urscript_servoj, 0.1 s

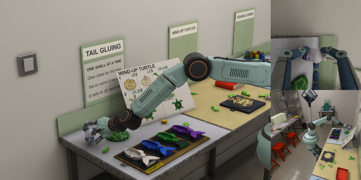R joints -28 68 61 62 -33 -10, 763 298 64, 89 -4 -45, 33 -61 72, 40, tips 0 -30 146, 20 12 146, -26 15 146. Torso joints 285. Base. Camera -163 1538 823, 45 -82 -34, -88 -47 -3
servoj([-0.4911, 1.1798, 1.0686, 1.0903, -0.5728, -0.1819])
rq_move(184)
set_thumb([0.000, -0.030, 0.146])
set_index([0.020, 0.012, 0.146])
set_middle([-0.026, 0.015, 0.146])
set_torso([0.285])
set_base([0.000, 0.000, 0.0000])

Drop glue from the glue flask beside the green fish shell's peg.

servoj([-0.4904, 1.1858, 1.0670, 1.0824, -0.5729, -0.1762])
rq_move(211)
set_thumb([0.000, -0.022, 0.144])
set_index([0.018, 0.011, 0.145])
set_middle([-0.019, 0.007, 0.143])
